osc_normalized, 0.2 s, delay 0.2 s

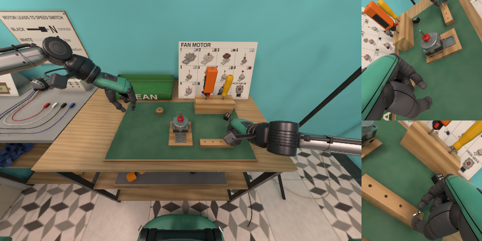R 416 -195 54, 8 1 -100, 100 5 8, 8, tips 15 31 124, 15 63 126, 6 43 74, -10 41 66, -22 39 59. L 486 199 154, 0 0 -100, -26 97 0, 7, tips 15 -31 125, 16 -62 126, 7 -44 74, -10 -40 66, -22 -39 60. Base. Head 0 39. Camera 148 0 455, 68 0 -74, 0 -100 0

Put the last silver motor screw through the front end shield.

[0.000, 0.000, 0.000, 0.000, 0.000, 0.000, 0.99, 0.003, 0.006, 0.000, 0.003, -0.007, 0.002, 0.000, 0.000, 0.000, 0.000, 0.000, 0.000, 0.000, 0.000, 0.000, 0.000, 0.000, 0.000, 0.000, 0.000, 0.000, 0.86, 0.000, 0.000, 0.000, 0.000, 0.000, 0.000, 0.000, 0.000, 0.000, 0.000, 0.000, 0.000, 0.000, 0.000, 0.000, 0.000, 0.000, 0.000, 0.000, 0.000]
